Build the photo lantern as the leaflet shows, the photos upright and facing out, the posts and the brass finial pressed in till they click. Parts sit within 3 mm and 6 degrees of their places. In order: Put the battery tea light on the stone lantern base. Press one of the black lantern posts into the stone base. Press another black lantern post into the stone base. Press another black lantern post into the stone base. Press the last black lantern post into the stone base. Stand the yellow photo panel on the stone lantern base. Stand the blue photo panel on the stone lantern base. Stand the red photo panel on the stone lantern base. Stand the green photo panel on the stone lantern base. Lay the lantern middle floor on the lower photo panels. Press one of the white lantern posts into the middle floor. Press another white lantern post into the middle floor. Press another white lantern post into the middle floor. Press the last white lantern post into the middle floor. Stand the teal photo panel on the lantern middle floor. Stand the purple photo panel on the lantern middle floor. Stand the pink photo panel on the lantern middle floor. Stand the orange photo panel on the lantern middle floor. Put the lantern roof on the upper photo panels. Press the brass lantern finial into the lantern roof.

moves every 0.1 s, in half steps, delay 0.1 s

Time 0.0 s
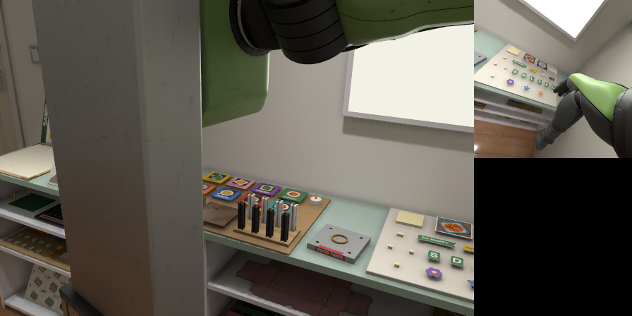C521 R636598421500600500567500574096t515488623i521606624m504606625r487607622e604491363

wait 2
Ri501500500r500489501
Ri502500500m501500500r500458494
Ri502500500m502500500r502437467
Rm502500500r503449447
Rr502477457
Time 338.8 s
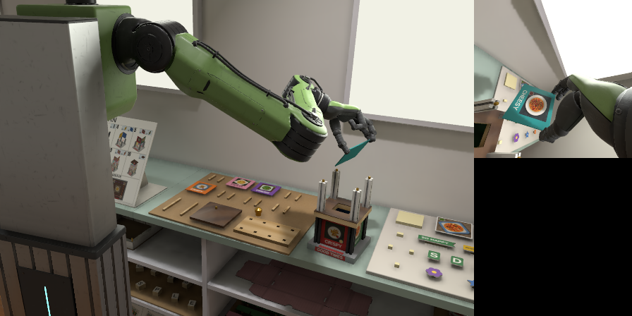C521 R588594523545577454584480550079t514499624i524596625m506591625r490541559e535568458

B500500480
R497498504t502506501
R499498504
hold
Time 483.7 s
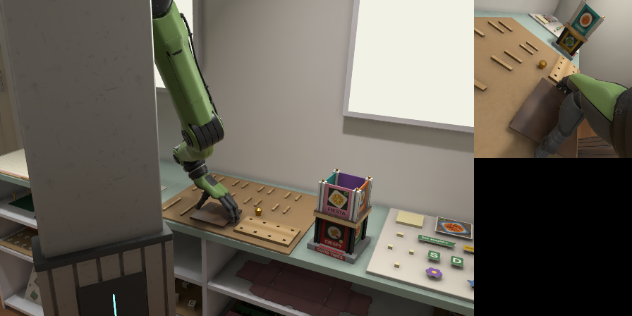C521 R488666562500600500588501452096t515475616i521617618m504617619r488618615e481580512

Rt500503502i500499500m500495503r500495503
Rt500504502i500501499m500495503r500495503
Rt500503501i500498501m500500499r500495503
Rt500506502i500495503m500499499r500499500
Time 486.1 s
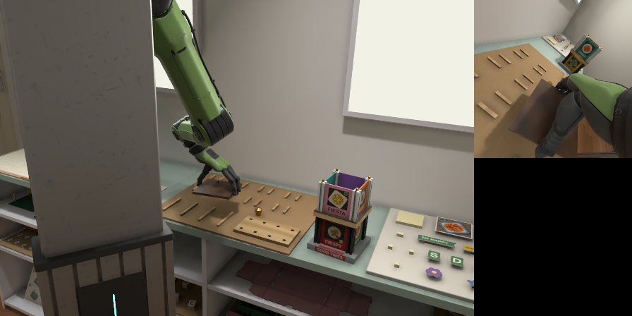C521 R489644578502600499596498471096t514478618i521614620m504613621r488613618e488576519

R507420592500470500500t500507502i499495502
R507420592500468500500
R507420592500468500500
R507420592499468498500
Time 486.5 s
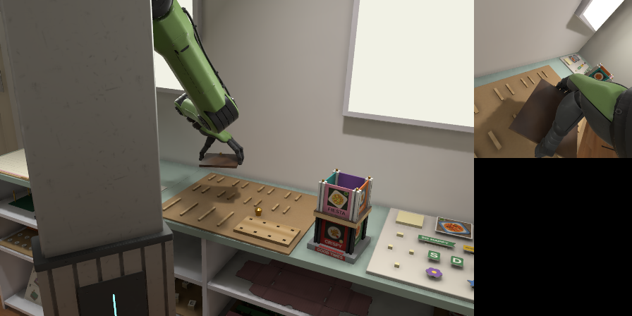C521 R491627598502600499600498494096t515479618i521614619m504614621r488613618e490571531

R508422589500470500500
R507426585500470500500
R506440567502476499500
R502456546502484499500
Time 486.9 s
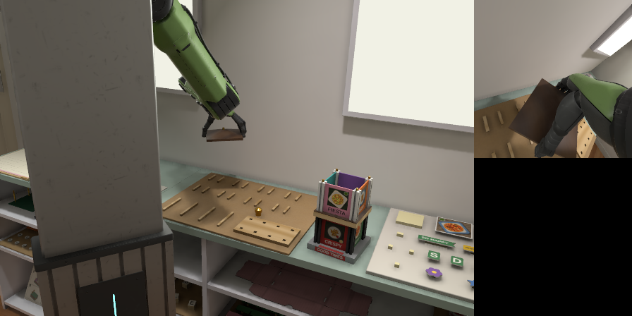C521 R492612616503600499599497515096t515479618i521614619m504614621r488613618e491565542

R502476522502492499500
hold
Rt498505502i500494502m501496501
hold
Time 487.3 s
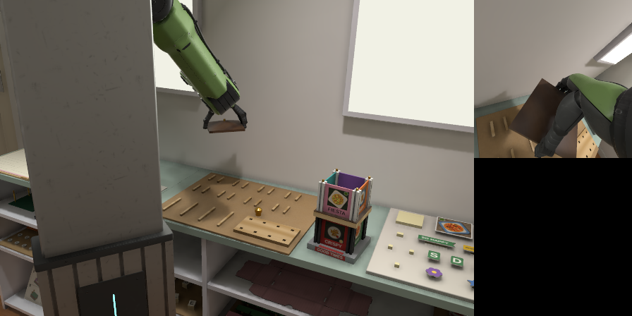C521 R492609619503600500598497519096t515479618i521614619m504614621r488613618e491564544

hold
B500500495
B500500484
B500500471
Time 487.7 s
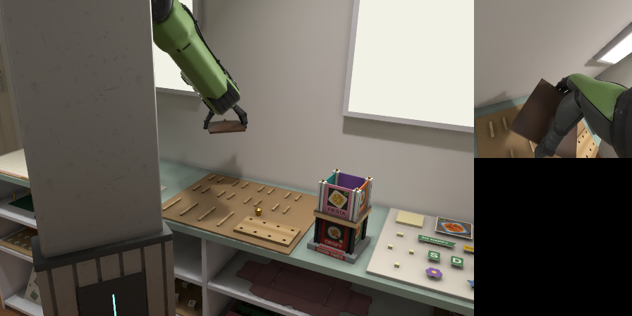C521 R495609617503600500599497517096t515478618i521614620m504613621r488613618e492564542

B500500460
R502500499 B500500451
B500500442
B500500434
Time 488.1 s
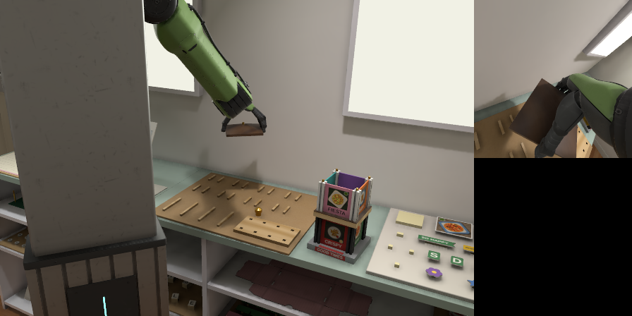C521 R515609606503600500600497503096t515478618i521614620m504613621r488613618e502564532

R500498497 B500500428
B500500424
B500500421
B500500420
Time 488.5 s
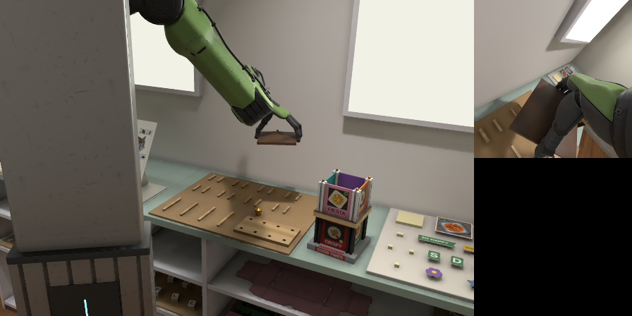C521 R544609581503600499598497480096t515478618i521614620m504613621r488613618e515564512

B500500421
B500500424
B500500428
B500500434
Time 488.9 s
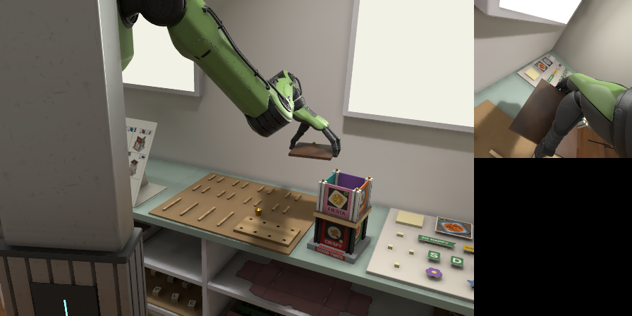C521 R567609551503600498591497459096t515478618i521614620m504613621r488613618e523564490

Rt500506502m499496501r500497501 B500500442
R499498502 B500500452
B500500462
B500500473
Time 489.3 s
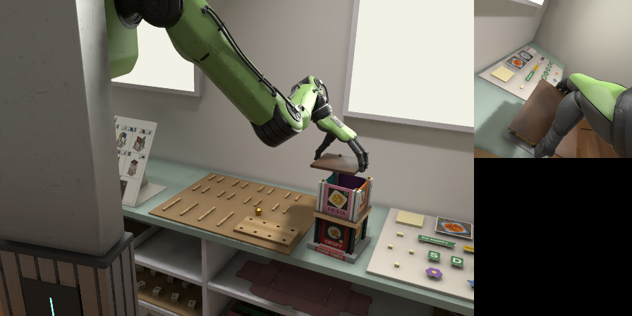C521 R578609529502600498584497446096t516478618i521614619m504613621r488613618e525564475

R498498501 B500500484
hold
hold
Rt498505501
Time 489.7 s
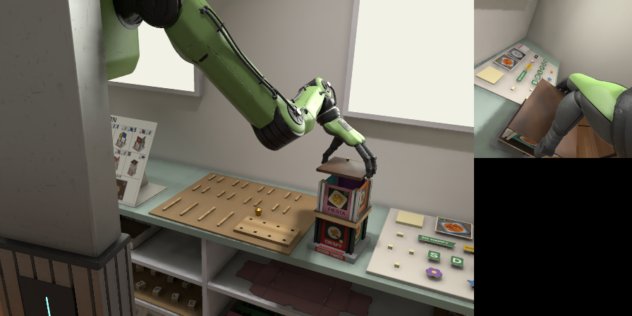C521 R579609524502600498582497443096t516478618i521614619m504613621r488613618e525564472

hold
hold
R502506500502500499500
R503514503
R501522502504498501500
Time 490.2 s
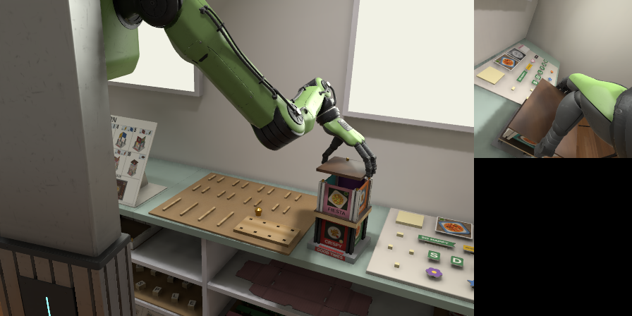C521 R580610524503600499582497443096t516479618i521614619m504613621r488613618e525565472

R501522502t497504501m501496501
R500516498
hold
hold
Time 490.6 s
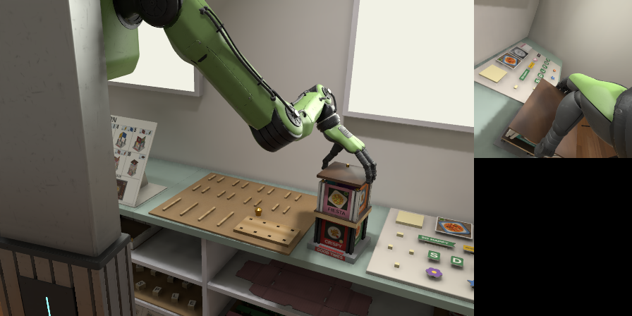C521 R580614525502600500583498444096t515479618i521614619m504613621r488613618e524565472

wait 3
R500496500
hold
hold
R498498501
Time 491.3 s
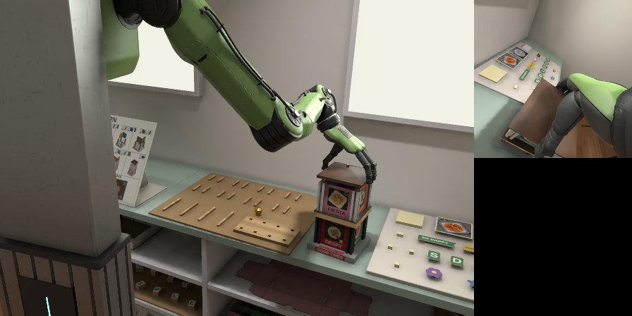C521 R580614525502600500583498444096t515479618i521614619m504613621r488613618e524565472

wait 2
R498502500
R499504498
R499506498
R498504500
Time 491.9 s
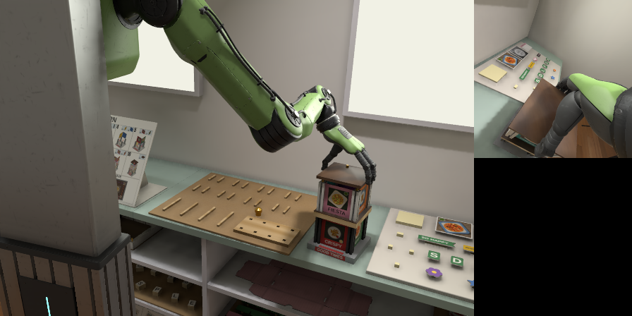C521 R580614524502600500583498444096t515479618i521614619m504613621r488613618e524565472

hold
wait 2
R500502500
R502504500500500502500
R502506500
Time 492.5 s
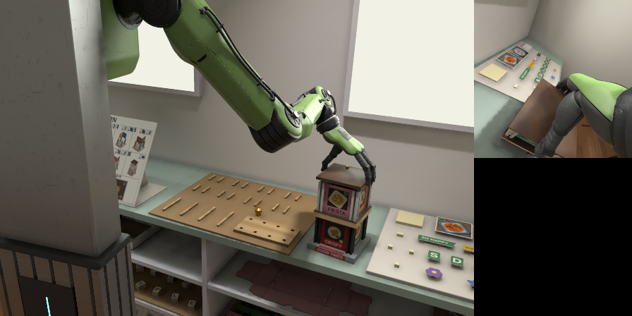C521 R580615524502600500583499444096t515479618i521614619m504613621r488613618e524566472

R500506502
R498508501
R498508500502500500500
hold
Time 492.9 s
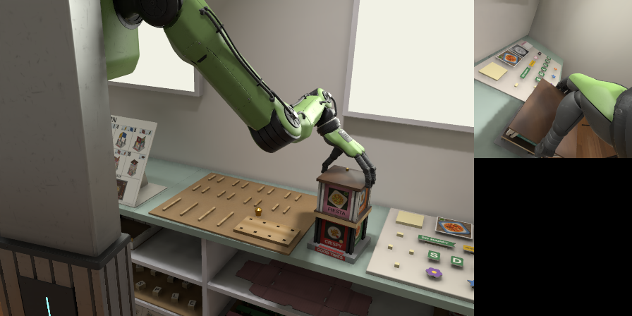C521 R580617525501600501583500444096t515479618i521614619m504613621r488613618e523566472

hold
R500500500t499503502i501495502m500496501
Rt499501500i500498500m500499500r500499500
Rt499500500i500501500m500501500r500501499
Rt500499499i500503498m500503498r500503498
Rt504496498i500503498m500503498r500504498
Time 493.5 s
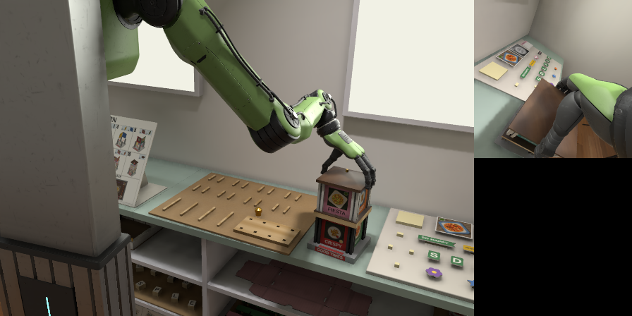C521 R580617525501600501583500444096t515478617i521616619m504615621r488614617e523566472

Rt501495497i500504497m500504497r500504497
Rt498495496i500505496m500506495r500507495
Rt498497498m500505496
hold
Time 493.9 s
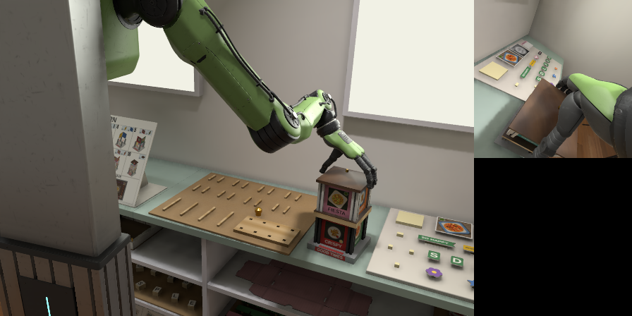C521 R580617525501600501583500444096t515471613i521620615m504620617r488621613e523566472

hold
R500498500
R500484500498500500500
R500468500499502498500
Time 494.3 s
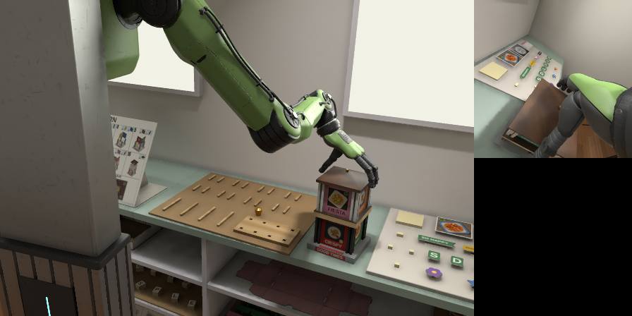C521 R580616524501600500583499444096t515471614i521621614m504622615r488623611e523566472

R498460501499502498500
R498464500497500497500
R500478500
hold
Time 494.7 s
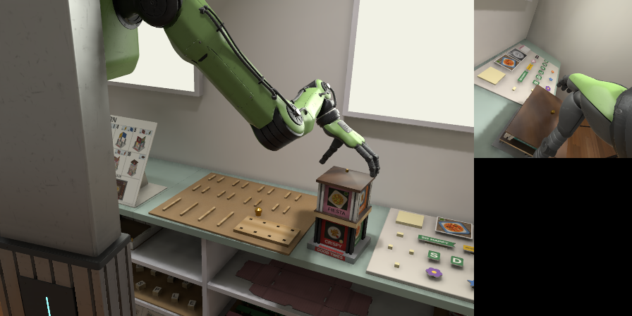C521 R580609524503600499583497444096t516471614i521621614m504622615r488623611e525564472

hold
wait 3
Rt500502501i500498502r500498501
Rt500506504i501493506m501496503r500476506
Rt502511507i502489508m502490507r500437495
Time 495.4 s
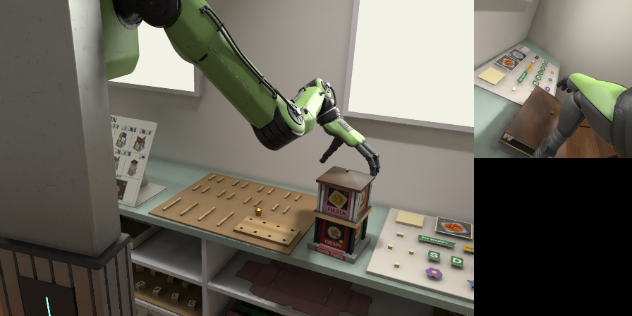C521 R580609524503600499583497444096t516472614i521621615m504622615r488621612e525564472

Rt498514508i502488508m502486509r502425469
Rt501511506i501490506m501488507r502447452
Rr503479463
Rt500503501r501496484
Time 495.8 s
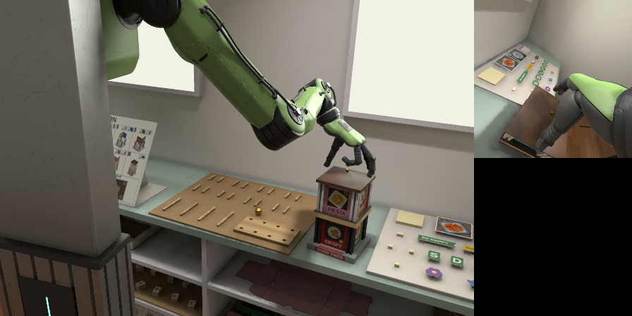C521 R580609524503600499583497444096t516487623i523606624m506607625r489541573e525564472

Rr501499494
R497498497t499504501i500496500m500495500r500500496
R486490482497498497500t499512501i500488500m500488500
R470482460494494492500t500516501m500488500
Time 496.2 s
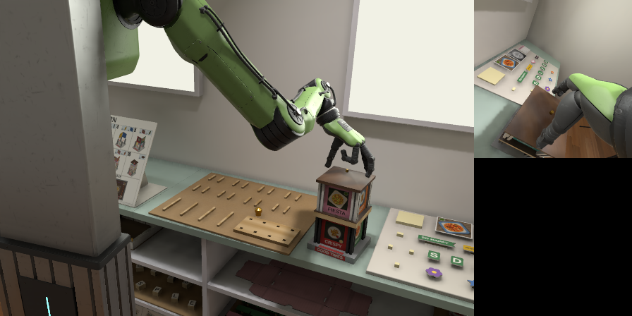C521 R579608523504600498583495444092t515492624i523598627m506601625r490540567e525564470

R450480433488490489500t500513500m500488500
R435484410487490487500t500512500i501492499m500488500
R432510408490498491500t500514500i501487500m500488500
R436542415497508497500t500514500i500487500m500488500
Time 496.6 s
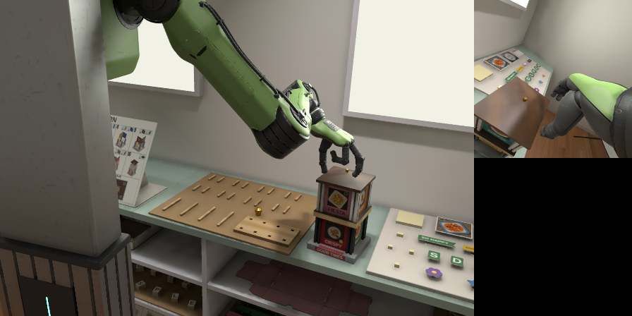C521 R567606506513599491585484450060t515510624i524585625m506585625r490540566e524562450

R444574425502522500500t500511500i500487500m500488500
R451596431507532504500t500501500i500499500m500499500
R456606436509536504500t500505499i500497500m500498499r500500498
R460606443509538504500t500498500i499500500m500499500r500500499
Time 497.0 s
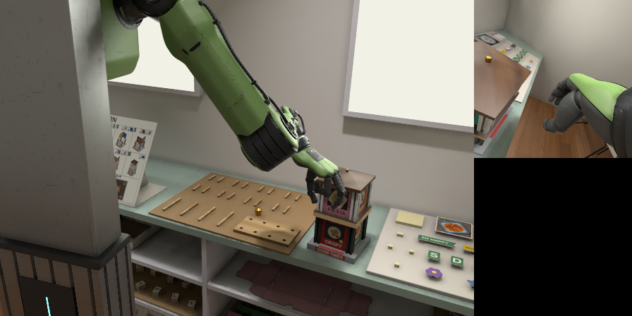C521 R556625490510599493573488433043t515519624i524576625m506578625r490540566e515566440

R468588455508532502500t500503500i500496500m500496500
R476564470506524501500t500501500m500498500r500500501
R487534485502512500500i500499500
Rt500506499i500498499m500497499r500500499
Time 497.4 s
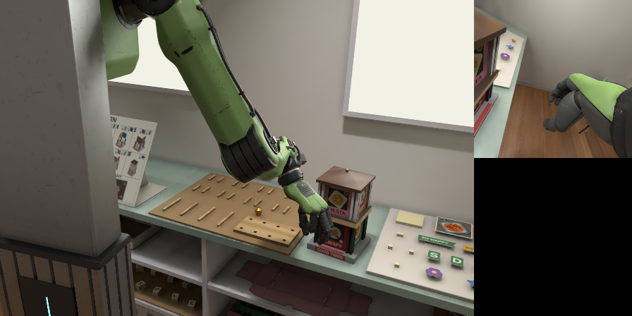C521 R551639483508600495560492420037t515521624i524573625m506574625r490540566e508570440

Rt500501500i500499500m501500500r500499500
Rt500504500i500497500m500498500r500500499
Rt500498501i500502501m500501501r500500501
Rt500497501i500501501m500499501 B500500506
Rt500497500i500501500 B500500518
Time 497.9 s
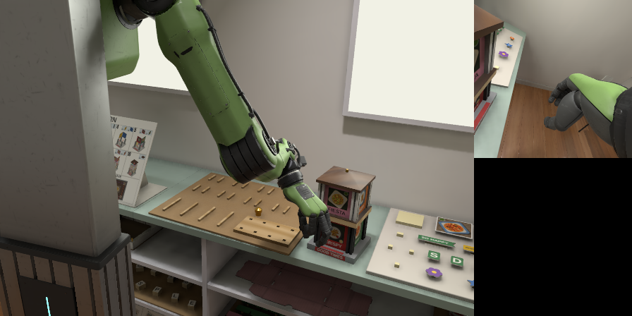C521 R551639483507600495560492420034t515524624i524572625m506573625r490540566e509570440

Rm500499500 B500500532
B500500544
B500500555
R499500502 B500500564
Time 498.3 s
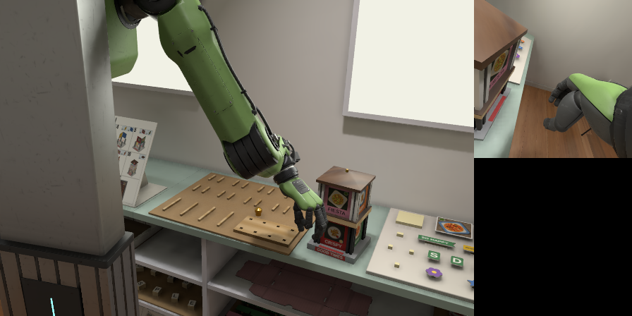C521 R549639496508600496568492427036t515522624i524572625m506572625r490540566e511570451

R499498502 B500500571
R499498502 B500500575
R499500502500500500500 B500500577
B500500577
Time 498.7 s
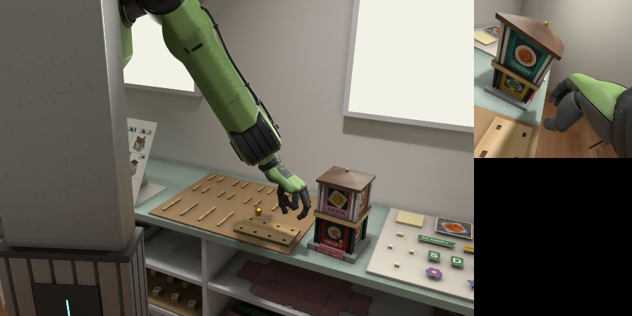C521 R541639520508600498580492441036t515522624i524572625m506572625r490540566e512570466

B500500575
B500500571
B500500564
B500500555
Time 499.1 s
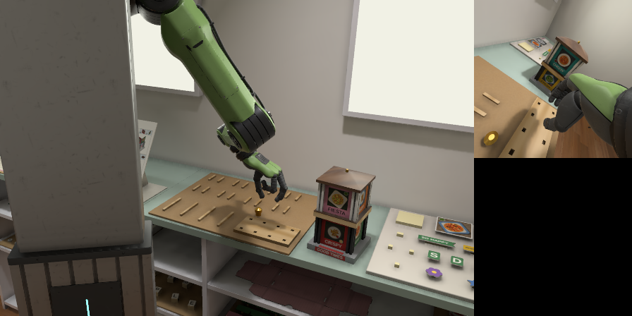C521 R525639547509600500592492462036t515521624i524572625m506572625r490540566e509570490

B500500544
B500500532
R502500499 B500500519
hold
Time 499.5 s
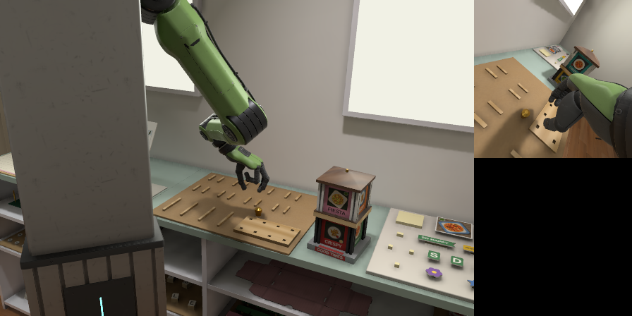C521 R514639559509600501596492474036t515521624i524572625m506572625r490540566e506570499

R502500496
R500500497
hold
hold
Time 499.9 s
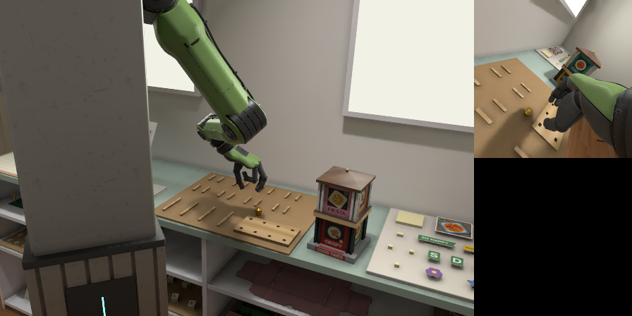C521 R514639559509600501596492474036t515521624i524572625m506572625r490540566e507570498

R509520508
R521542517500502503500
R531566526499502506500
R535578531499502508500
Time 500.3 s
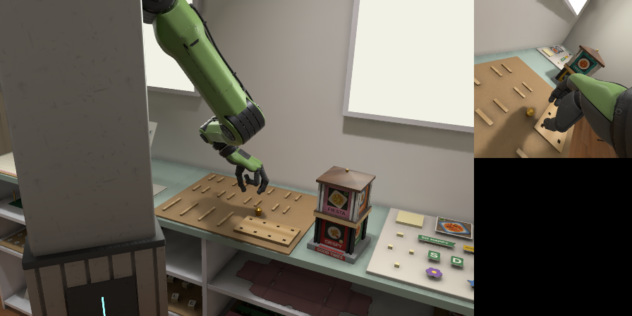C521 R517646561507600500596493473036t515521624i524572625m506572625r490540566e504572502

R526574523499502508500
R514560512501502507500
R505542503502502506500
R503528500501500504500
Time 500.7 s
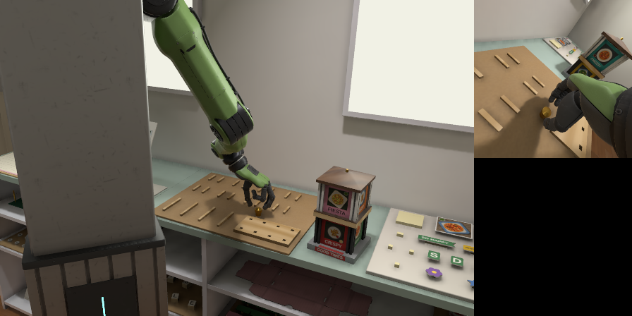C521 R521660566502600500596498472036t515521624i524572625m506572625r490540566e498575509

R500514500
hold
R500500500
Rt500503500i500496500m500496500
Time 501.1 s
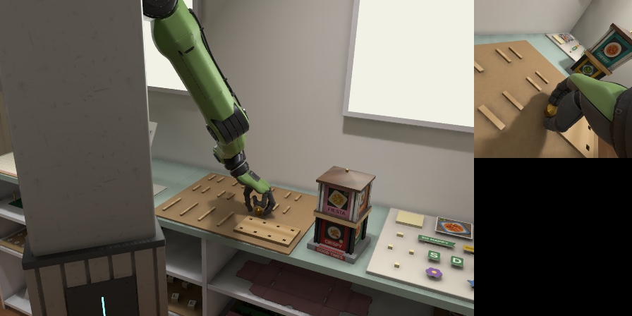C521 R521663566500600500596500472036t515521624i524572625m506572625r490540566e497575510

Rt500504500m500495500
Rt500504500i500496500m500495500
Rt500504500i500496500m500495500
Rt500503500i500496500m500495500
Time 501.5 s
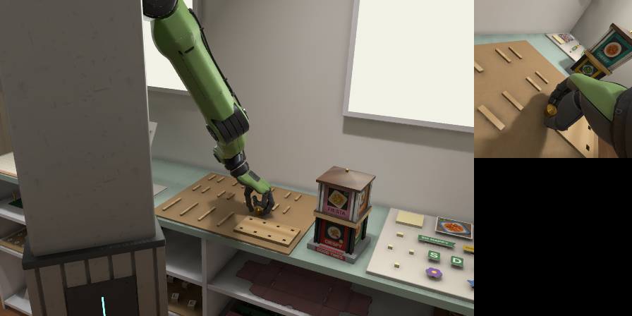C521 R521663566500600500596500472026t515526624i524567625m506566625r490540566e497575510

Rt500503500i500496500m500495500
Rt500503500i500495500m500495500
Rt500504500i500495500m500495500
Rt500499500i500495500m500499500
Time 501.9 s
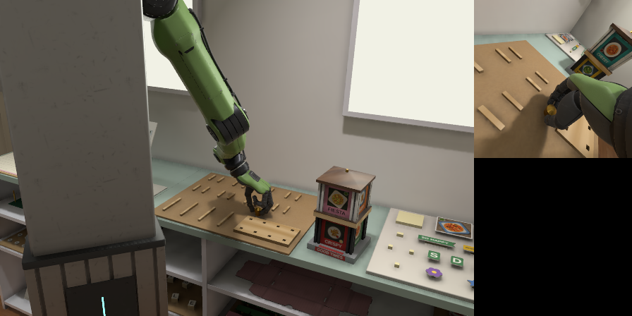C521 R522663565500600500596500472019t515528624i524563626m506561626r490540566e497575510

Rt500505499i500499499m500498499
Rt501511497i499497498m500496497r500500497
Rt501514496i499497498m500495497
Rt501512497i499495499r500500497
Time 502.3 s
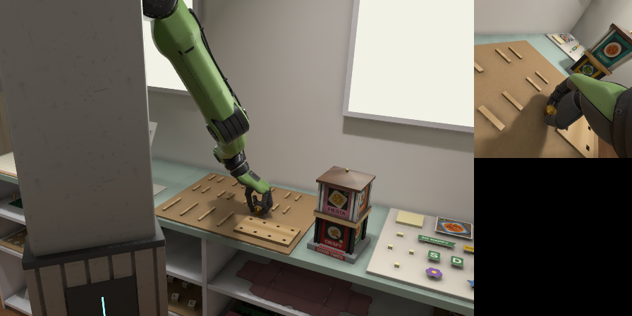C521 R522663566500600500596500472017t516529624i524563625m506561625r490540564e497575510

Rt501512497i499494498m500494498r500500497
Ri499493498r500500497
Rr500500497
Rr500501497
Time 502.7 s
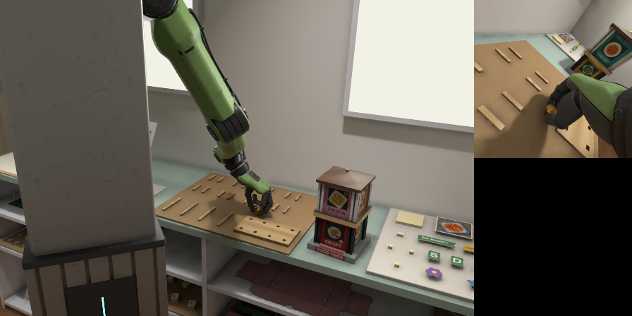C521 R521663565500600500596500472017t516530624i524562625m507561625r490540560e497575510

R500498500t501513496m499493497
R500486500500500497500r500501497
R498470501
R491450517499494496500
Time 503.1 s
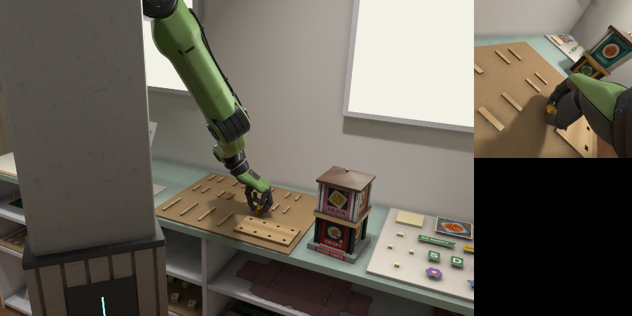C521 R522661566501600500596499472016t516530624i524562625m506560625r490542557e497575510

R485432535497488497500i499493498r500501499
R478418556497482497500
R472410571499478498500
R469408576497474500500
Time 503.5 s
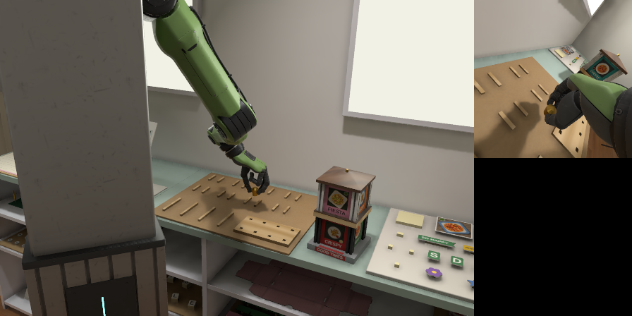C521 R517643576504600499599496484016t516530624i524562625m506560625r490543556e502572511

R467408577498474501500
R469408576498474501500
R469408576498474501500
R467408577498472501500
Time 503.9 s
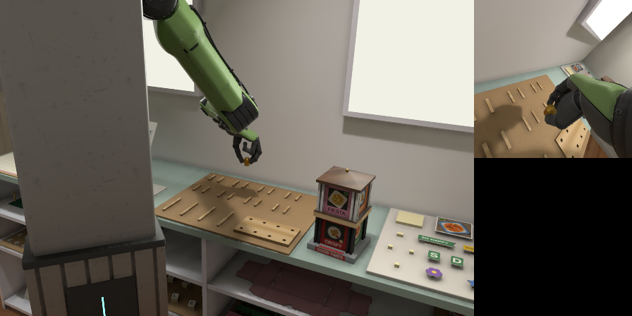C521 R511626591504600499600496501016t516530624i524562625m506560625r490543556e503569518

R468408575498472501500
R468410572501472502500
R470414568501472502500
R477430554501478502500
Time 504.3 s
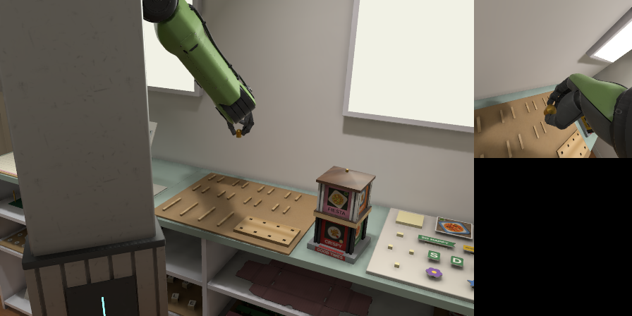C521 R503604608503600499597498524016t516530624i524562625m506560625r490543556e501565532

R483448537501484502500
R489474519
R497492505
R500500500
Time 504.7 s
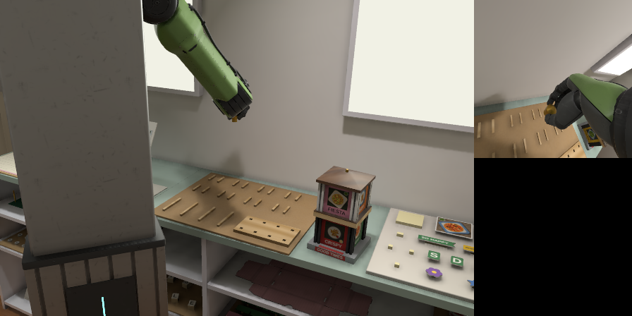C521 R501597613502600500595498531016t516530624i524562625m506560625r490543556e499564536

hold
hold
B500500494
B500500483
B500500470
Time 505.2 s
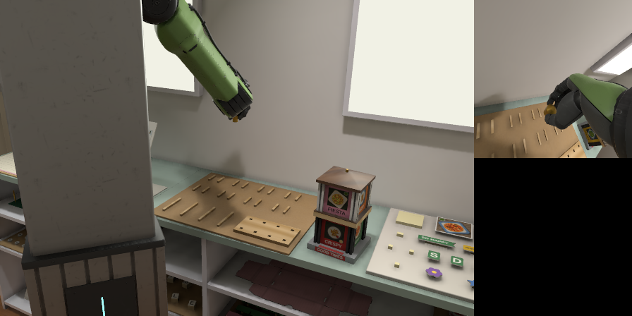C521 R504598612503600500596498529016t516530624i524562625m506560625r490543556e501564534

B500500458
R503500497500500500500 B500500448
B500500439
B500500432
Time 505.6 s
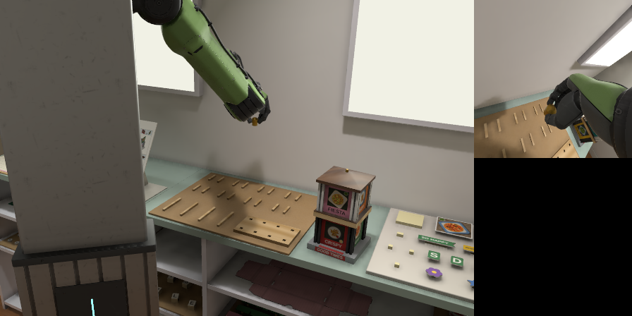C521 R521598600503600499598498517016t516530624i524562625m506560625r490543556e507564526

B500500426
B500500422
R501498498 B500500421
B500500422
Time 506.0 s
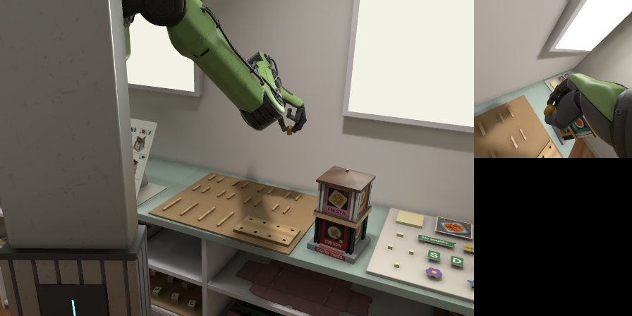C521 R549598575502600499600498495016t516530624i524562625m506560625r490543556e518564506

Rt500513497i498492498m500494498r500501500 B500500425
B500500429
B500500435
B500500444
